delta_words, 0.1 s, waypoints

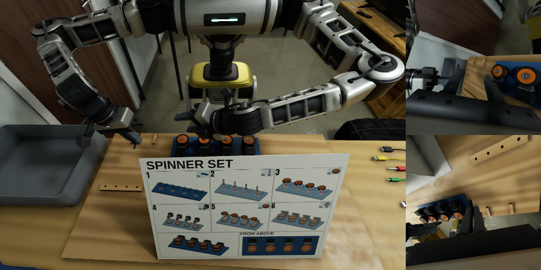R -224 442 338, 28 96 7, -95 27 17, 5. L -73 416 377, -78 47 42, 51 86 -3, 50. Base. Camera 593, -3 78 62, 100 4 0

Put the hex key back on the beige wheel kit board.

R left 1 down 9 away 10 tipnear 3 ccw 8 tipleft 1 close 5 L right 38 down 2 away 9 tipnear 3 tipright 5 B500500500
